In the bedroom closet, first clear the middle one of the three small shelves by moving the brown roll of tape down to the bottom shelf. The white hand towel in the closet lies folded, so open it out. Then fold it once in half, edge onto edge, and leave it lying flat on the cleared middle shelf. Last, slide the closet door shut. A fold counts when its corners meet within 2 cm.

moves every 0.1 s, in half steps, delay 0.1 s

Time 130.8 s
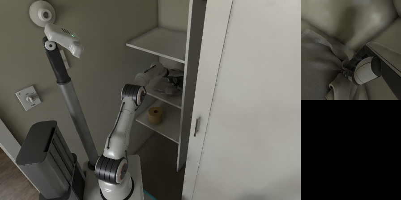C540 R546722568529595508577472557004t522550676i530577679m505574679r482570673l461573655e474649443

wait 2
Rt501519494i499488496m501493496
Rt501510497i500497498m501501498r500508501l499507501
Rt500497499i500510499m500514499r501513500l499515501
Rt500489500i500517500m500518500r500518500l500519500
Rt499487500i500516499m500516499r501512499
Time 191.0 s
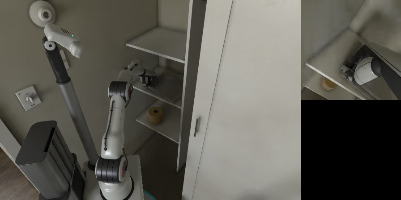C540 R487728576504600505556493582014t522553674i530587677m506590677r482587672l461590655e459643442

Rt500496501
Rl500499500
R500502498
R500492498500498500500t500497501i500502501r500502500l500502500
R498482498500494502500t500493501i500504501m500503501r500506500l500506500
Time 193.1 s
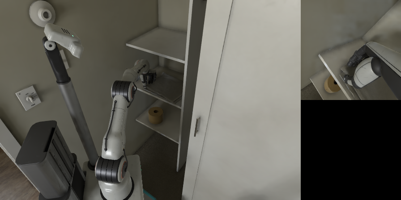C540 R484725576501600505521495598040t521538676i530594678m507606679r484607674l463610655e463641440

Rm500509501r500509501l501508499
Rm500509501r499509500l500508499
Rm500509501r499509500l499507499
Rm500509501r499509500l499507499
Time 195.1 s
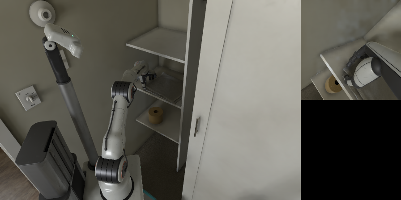C540 R482728577501600505521495598067t521538676i531589678m506663676r480665667l456654641e463643441

Ri500496500m500506498r500504499l499503498
Ri500496500
Ri499496500m500503500l500503498
Ri499497500m500502500l500502498
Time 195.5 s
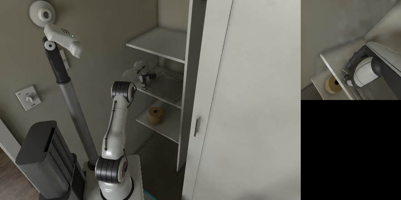C540 R482728577501600505521495598069t521538676i530584678m506672673r480671666l456655641e463643441

Rl499502498
hold
Rl499503498
Rl500503498
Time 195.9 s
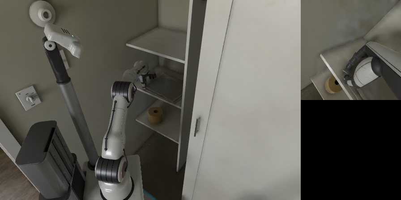C540 R482728577501600505521495598068t521538676i529582678m506674673r480671666l456654641e463643441

R500496498
R500486498502502500500l499502498
R502484500502512502500
R504488502504522506500l499502498
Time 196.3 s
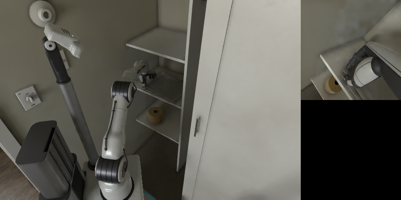C540 R482726577501600506522494597068t521538676i529581678m506674673r480671666l456657640e463642440

R506496502504528506500l499503498
R506498502504528506500l500503498
R504500504504528506500
R504500504504530506500l500502498
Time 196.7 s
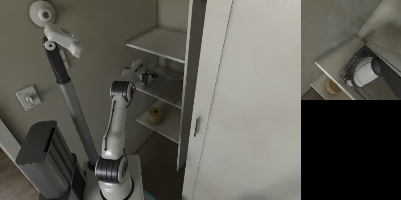C540 R483725578497600508541494591068t521538676i529581678m506674673r480671666l456656640e461642440

R504500504502528506500
R504500502502524506500l499502498
Rl499502498
R500502498500504500500l499502498
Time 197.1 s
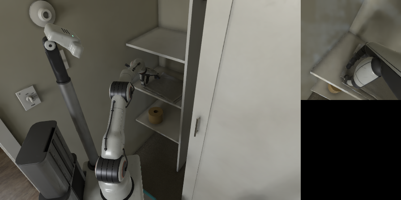C540 R484725580493599511559495580068t521538676i529581678m506674673r480671666l457655641e460644442

R500500498
Rl499503498
Rt508485501m500509496r498508496l499502498
Rl498502498
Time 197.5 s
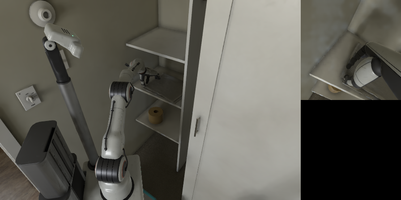C540 R484725580493599511561495579068t521538676i529581678m506674673r480671666l457653642e460644442

Rt507486501r499508495l498502498
Rt506487500m500504499r499506496l499503498
Rt506490500m500503499r500506496l499503498
Rt506493499m500503499r499505496
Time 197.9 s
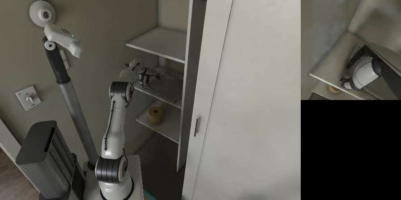C540 R484725580493599511561495579088t530523677i529581678m506682670r479679661l456651643e460644442

Rt504498499l499503498
hold
Rr500501500
Rl499502498
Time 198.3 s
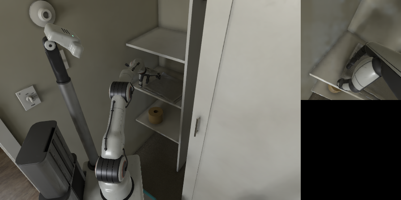C540 R484725580493599511561495579098t536515677i529581678m506686669r478685656l456654642e460644442

Rl499502498
Rt500499501
Rl500503498
R500502498502500500500t500499501l500503498
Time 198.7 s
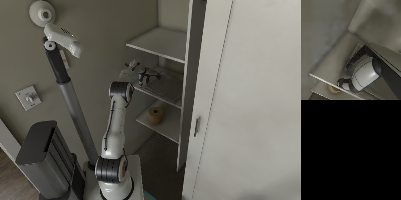C540 R484725580493599511561495579098t537515677i529581678m506686669r478686657l456653642e460644442

R506508502504502496500t500497501
R510514505506504494500t500497500l499502498
R506516504l499502498
R502514500
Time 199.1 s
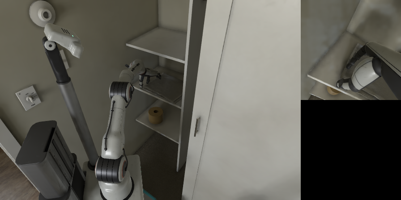C540 R486726581496599514562492578101t537512678i529581678m506686669r478686657l455656640e460644442

R500508498l499503498
Rl499503498
Rt501498501
Rt502499501l499502498
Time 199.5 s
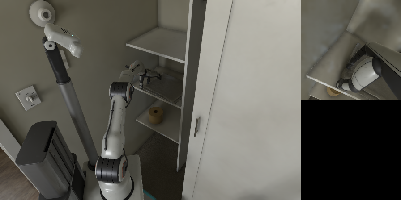C540 R486728581496599514562491578101t537511677i529581678m506686669r478686657l455656640e460645443

Rt503511501l499502498
Rt503517500
Rl500503498
Rl500503498
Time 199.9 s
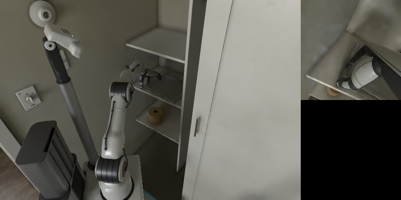C540 R486727581496599514562491578094t540518679i529581678m506686669r478686657l455654641e460645443

hold
Rl499502498
Rl499502498
Rt499501500
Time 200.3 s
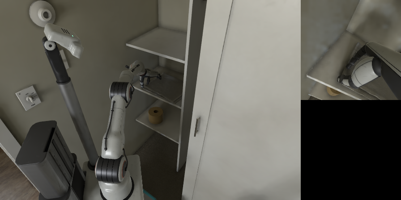C540 R486728581496599514562491578086t541526678i529581678m506686669r478686657l455657639e460645443

Rl499503498
Rl499503498
hold
Rl499502498
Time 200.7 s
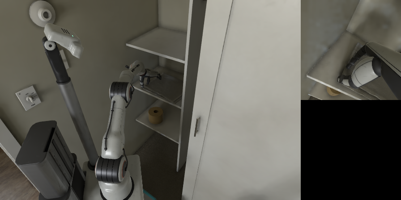C540 R486728581496599514562491578086t540526678i529581678m506686669r478686657l455657639e460645443

Rt498502500l499502498
Rt493517499
Rt488520498l500503498
Rt488517498l500503498
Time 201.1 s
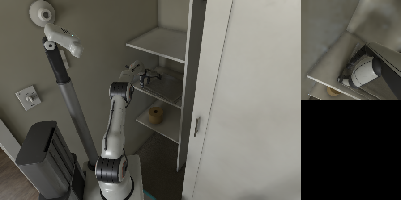C540 R486728581496599514562491578083t539529678i529581678m506686669r478686657l455656640e460645443

Rt490510498
Rt496508498l499502498
Rt502506498l499502498
Rt504503499
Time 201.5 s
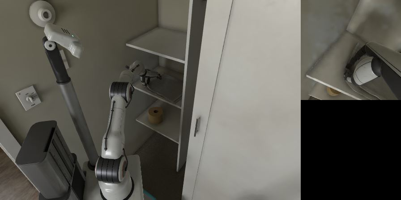C540 R486728581496599514562491578064t525549676i529581678m506686669r478686657l455659638e460645443

Rt504501500l499503497
hold
Rl500501499
Rl500499501
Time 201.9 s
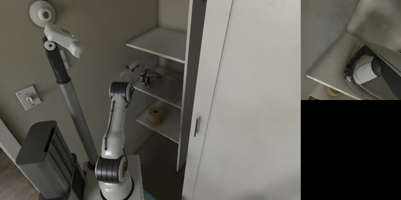C540 R486728581496599514562491578061t530551675i529581678m506686669r478686657l453662635e460645443

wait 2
R500502498502508502500
R500502498502516506500
R498502498502518508500
R498502498500518508500
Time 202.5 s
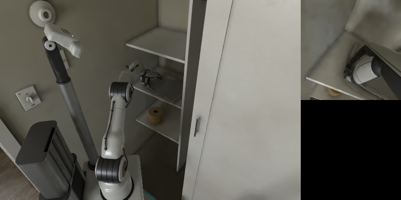C540 R486728581495599516566492574061t530551675i529581678m506686669r478686657l453661636e459645443

R498502498500516508500
R498500498502516506500
R500500496502510504500
hold
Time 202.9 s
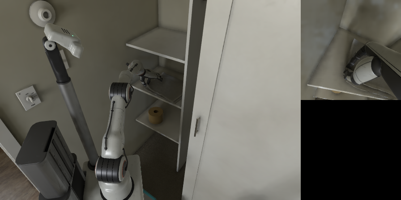C540 R485728581491598517576496565061t530551675i529581678m506686669r478686657l453661636e458647444

R500502498
hold
Rt500510499i500492497
Rt502513497
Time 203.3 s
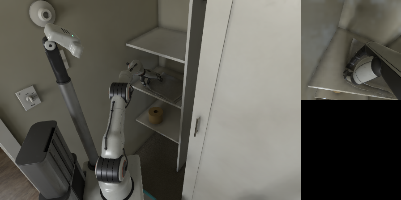C540 R485728581490598518577496564061t530552675i529581678m506686669r478686657l453661636e458647444

Rt503513497i500492497
Rt504515496
hold
hold
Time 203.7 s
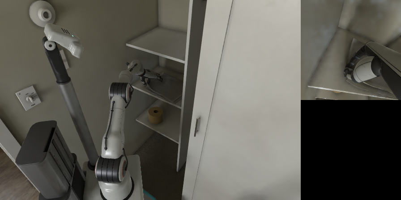C540 R485728581490598517577496564055t530558675i530581678m506686669r478686657l453661636e458647444

Rt503511497i499492497
Rt503510497
Rt503509497
Rt503507498i500492497
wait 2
R500490498t502506498
R502478496
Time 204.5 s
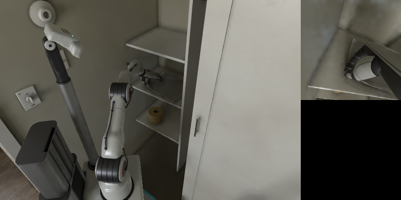C540 R485728581490598517577496564054t531559676i531583678m506686669r478686657l453661636e458647444

R504470494
R504470494
R506470494
R506472492
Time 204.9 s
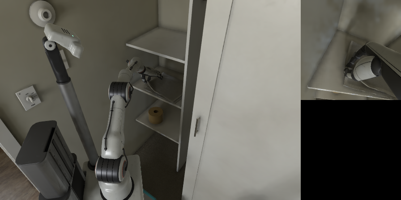C540 R486722581490598518577496564054t531559676i531583678m506686669r478686657l453661636e459645443

R504482494
hold
R500502498498500500500
hold
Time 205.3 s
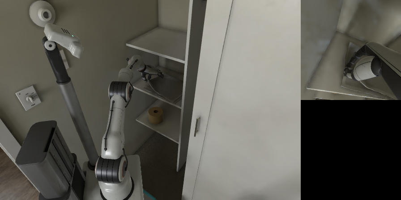C540 R487719580490598517577496564054t531559676i531583678m506686669r478686657l453661636e459644442

R498500498
hold
hold
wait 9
R504490494
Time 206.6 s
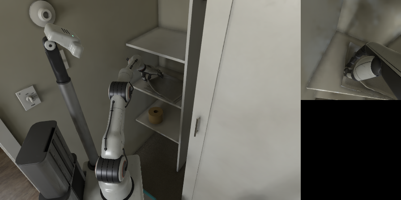C540 R487719580491598517577496564054t531559676i531583678m506686669r478686657l453661636e459644442

R511482491
R513476489
R511480489498496502500
R509486488492490502500
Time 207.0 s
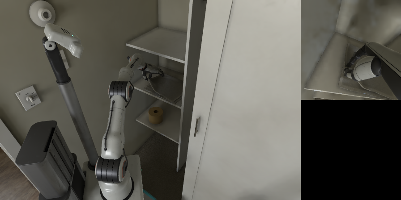C540 R489715579490598517576497564054t531559676i531583678m506686669r478686657l453661636e460642441

R507490488490484503500
R504496492494488502500
R502498496
hold
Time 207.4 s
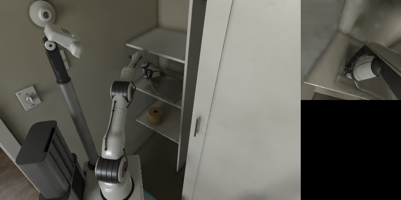C540 R490713577488599510571501571054t532559676i531583678m506686669r478686657l453661636e462643441

hold
hold
R496508494
R493516490
R491522489
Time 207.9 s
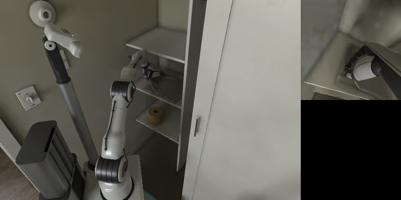C540 R490713577488599510571501571054t532559676i531583678m506686669r478686657l453661636e462642441

R490524491498500500500
R492526496496498502500
R494528498496496502500
R496526500496492502500
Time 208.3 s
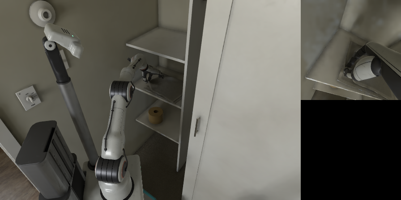C540 R488718575488599509570502571054t532559676i531583678m506686669r478686657l453661636e461642441

R496526500496492504500
R498524498496494504500
R498518498498496502500
R496516496
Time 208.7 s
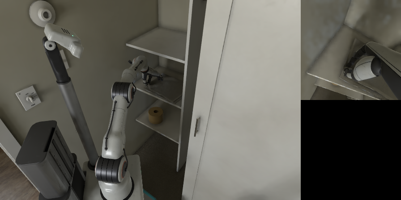C540 R487724576485599505566506575054t532559676i531583678m506686669r478686657l453661636e462646443

R496514496
R496508496
hold
hold
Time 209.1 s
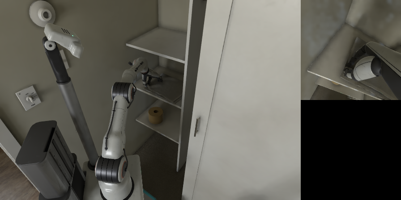C540 R486727575485599504566507575055t532559676i531583678m506686668r478686657l453661636e462646443

R500502498
Rt500493501i499500500m500508495
Rt504494500
Rt506494500
Rt504493500m500503498
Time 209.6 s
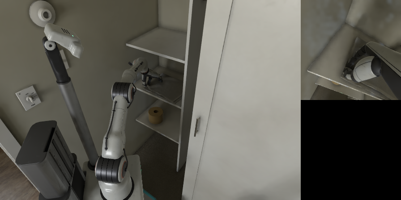C540 R486727575485599504566507575064t534553676i530583678m506693664r478686657l453661636e462646443

Rt501491501m500502499
Rt500490501m500502499
Rt499489501
Rt499489500m500502499
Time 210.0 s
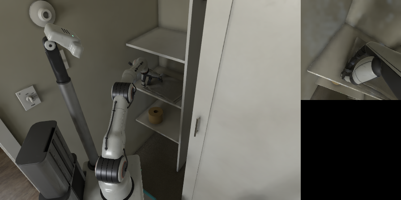C540 R486727575485599504566507575075t536543677i530583678m506696663r478686657l453661636e462646443

Rt499488500
Rt499487500
Rt499484500
Rt498484500
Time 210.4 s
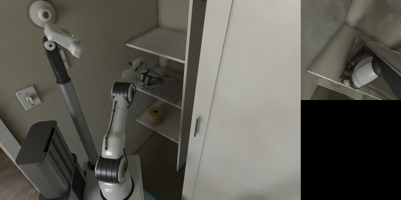C540 R486727575485599504566507575091t535528677i530583678m506698662r478686657l453661636e462646443

Rt499487500
R500498498t499492500
R500488498t499495500
R500476496t500498500
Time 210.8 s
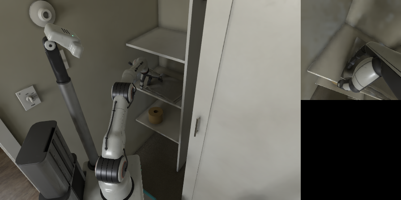C540 R486726575485599504566507575106t534513677i530583678m506698662r478686657l453661636e462646443

R505468490500500496500t500501499
R511468485500500492500
R519470475503500486500
R526472467505500480500
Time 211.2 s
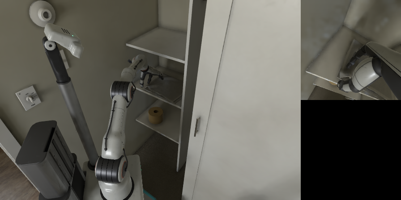C540 R488720573489599505566504575106t533513677i530583678m506698662r478686657l453661636e462643441

R524476467505500482500
R519480473503500484500
R513490485
hold
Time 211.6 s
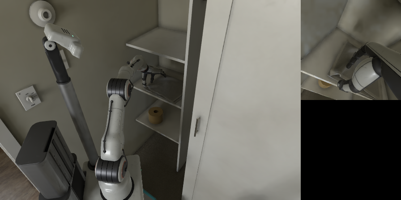C540 R494715567502600509566493575106t533513676i530583678m506698662r478686657l453661636e460634434

R500502498
hold
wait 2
Rt489491500i499504500
hold
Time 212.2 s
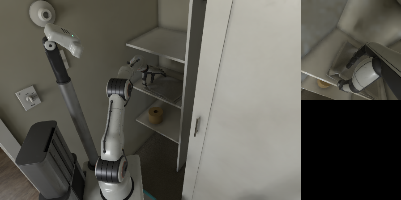C540 R494715567502600508566493575106t533513676i530583678m506698662r478686657l453661636e460634433

Rt491491500i499504500
Rt496493500i499504500
Rt498494500i500504500
Ri500504500
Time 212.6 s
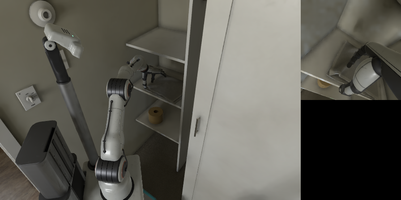C540 R494715567502600508566493575119t522502677i529588678m506698662r478686657l453661636e460634433

Rt500499500i500504500
Rt500499500i500505500
Rt500497499i500505500
Rt500496499i500506500
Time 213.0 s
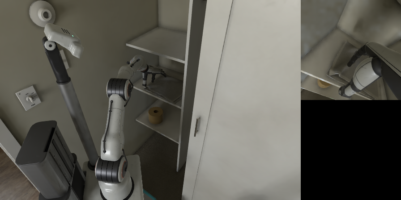C540 R494715567502600508566493575126t521498676i529593678m506698662r478686657l453661636e460634433

Ri500507500
Ri500507501
R502500496500502500500t500499500i500508501
R509504486500514500500t499498500i500508501
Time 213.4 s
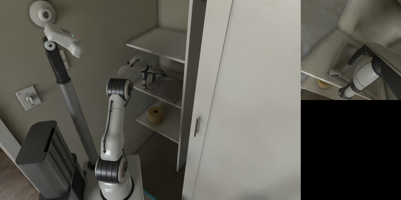C540 R494715567502600508566493575134t521494675i529601678m506698662r478686657l453661636e460634433

R515506479498528498500t499497499
R519506475498534498500t499495499i501506500
R521504475500536498500t499494499i501505500
R521506473498536498500t499495499i501505500
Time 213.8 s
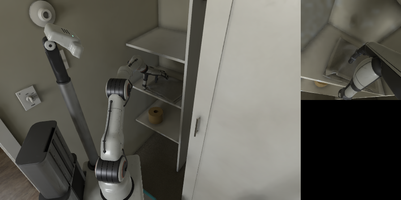C540 R497715564503600507578493562136t520491675i529610679m506698662r478686657l453661636e459634434

R519508473498536500500t499495498i500505499
R519510473498536500500t500495498i500505499
R521508475498536498500t500496499i500505499
R519508475496536498500i500506500
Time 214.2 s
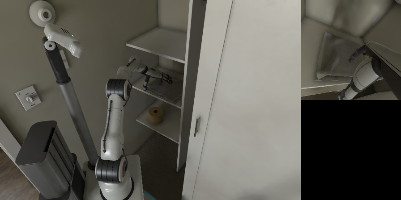C540 R502717558505600506592493538136t519484673i530616678m506698662r478686657l453661636e458636436

R519510475496536500500t500499500i500504500
R521510477498536500500t499498500
R523510477498536500500t499497500
R523510477496536500500t501497500
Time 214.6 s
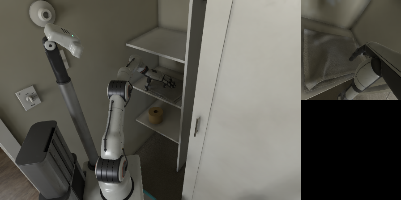C540 R506718553506600504599493512136t519481673i530622678m506698662r478686657l453661636e459641440

R521510477496536502500t500499500
R521512477498536502500t500501500
R523512479498536500500
R523512479498536500500
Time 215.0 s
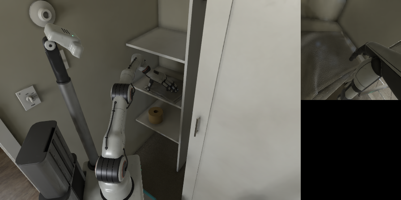C540 R511720549506600501599494484136t519479673i530622678m506698662r478686657l453661636e461650446

R521514479498534502500t501500500
R519512481498530502500t501499500
R515510483498524502500
R511510485498518502500e513598525
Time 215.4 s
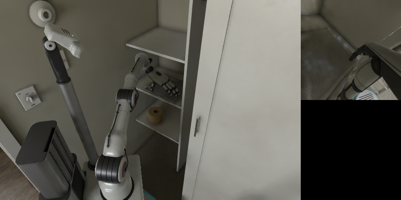C540 R516722545505600499591495459136t520480673i530622678m506698662r478686657l453661636e464665453

R505508486498510500500t499501500e507570516
hold
R498502492500500500500
Rt501499500
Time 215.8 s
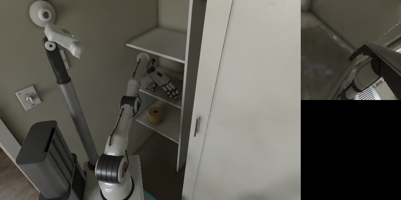C540 R518723544505600498587495451136t519480673i530622678m506698662r478686657l453661636e465678456

hold
hold
Rt499501500
R500500494
hold
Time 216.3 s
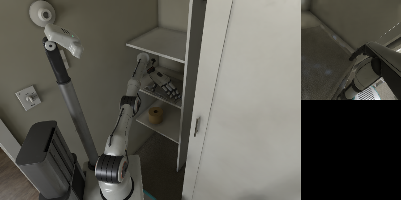C540 R518723544505600498587495451136t520480673i530622678m506698662r478686657l453661636e466678456

R498500492500500500500t501499500
R498500494
hold
Rt499501500
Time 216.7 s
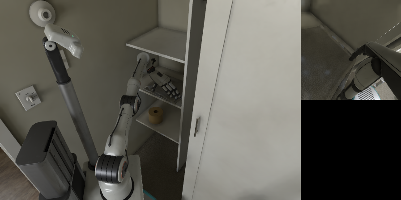C540 R518723544505600498587495451136t520479673i530622678m506698662r478686657l453661636e466676456

R502510494e500518506
R504518492498502498500e500538506
R504524492t501499500e502530506
R502520494500502498500e502504504
